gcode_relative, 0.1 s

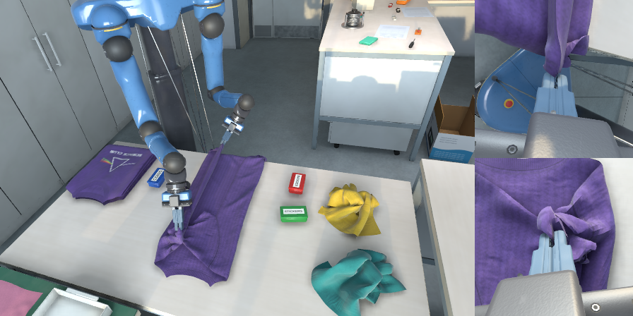R 713 -289 866, 51 -30 -81, -50 -87 0, 4. L 327 88 837, -6 -61 -79, -66 -57 49, 2. Base. Camera 1446 -398 1713, -70 34 -63, 50 86 -8

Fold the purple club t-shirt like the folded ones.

T1 G91 G1 X3.5 Y3.2 Z-6.2 A-0.2 B-0.6 C0.5 S5.1
T2 G91 G1 X2.5 Y2.2 Z-4.1 A-0.3 B0.7 C-0.2 S0.5
